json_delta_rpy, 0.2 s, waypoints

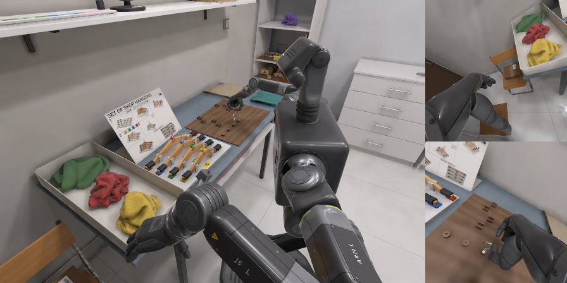R 287 -692 123, 9 20 -98, 92 -40 1, 7, tips 18 31 106, 18 62 107, 7 44 74, -10 40 66, -22 39 59. L 354 381 295, 0 0 -100, -100 0 0, 96, tips 15 12 123, 21 -106 124, 4 -106 125, -13 -107 122, -28 -104 102. Base. Camera 186 653 806, 15 -81 -57, -98 -18 0

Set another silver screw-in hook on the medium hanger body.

{"right": {"position": {"x": 0.4, "y": 0.0, "z": -10.7}, "rotation": {"roll": -0.2, "pitch": -0.1, "yaw": -0.6}, "thumb": {"thumb_x": -0.3, "thumb_y": 0.0, "thumb_z": -0.7}, "index": {"index_x": -0.5, "index_y": 0.3, "index_z": -0.2}, "middle": {"middle_x": -0.1, "middle_y": 0.2, "middle_z": 0.5}, "ring": {"ring_x": 0.6, "ring_y": 0.2, "ring_z": -0.1}, "little": {"little_x": -0.2, "little_y": 0.1, "little_z": -0.4}}, "left": {"position": {"x": 0.1, "y": 0.3, "z": -0.1}, "rotation": {"roll": 0.1, "pitch": 0.0, "yaw": 0.0}}, "base": {"forward": 0.2, "left": 0.8, "turn_left": 0.0}}
